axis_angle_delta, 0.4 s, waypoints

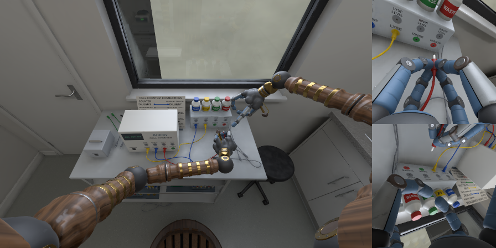R 756 -303 1094, 11 53 -84, 37 76 53, 13, tips 0 -17 163, 146 0 157, 0 17 163, -146 0 158. L 671 -250 953, 89 -22 -41, 32 -35 88, 10, tips 0 15 178, 14 0 178, 1 -14 178, -15 1 178. Base. Head 0 50. Camera 114 -4 1743, 64 0 -77, 0 -100 0

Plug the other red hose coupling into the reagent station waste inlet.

right position: 11.6 1.1 1.9; rotation: -0.97 0.22 -0.05 26.4; gripper: 1.4; thumb: 0.0 0.0 0.0; index: -0.1 0.0 0.1; middle: 0.0 0.1 0.0; ring: 0.0 0.0 0.0
left position: 7.9 -3.6 -1.7; rotation: 0.99 -0.10 0.12 25.3; gripper: 0.0; thumb: 0.0 -1.0 -0.5; index: -1.4 0.0 -0.8; middle: 0.0 1.4 -0.8; ring: 1.4 0.0 -0.8
base: 0.0 0.0 0.0
